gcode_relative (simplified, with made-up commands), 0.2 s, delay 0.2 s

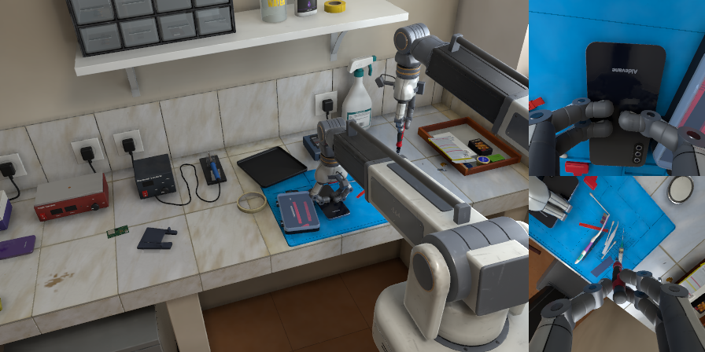R 646 -59 215, -1 0 -100, 71 -70 0, 7, tips 0 -13 145, 12 12 147, -12 10 147. L 638 153 6, 1 0 -100, -5 100 0, 5, tips 0 11 124, 12 -11 125, -12 -11 126. Camera -360 583 896, 79 -19 -59, -28 -96 -7

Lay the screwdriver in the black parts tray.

T1 G91 G1 X0.3 Y0.3 Z-0.2 A0.0 B0.0 C0.0 S0.0
T2 G91 G1 X0.2 Y-0.4 Z8.4 A0.0 B0.0 C0.0 S4.3
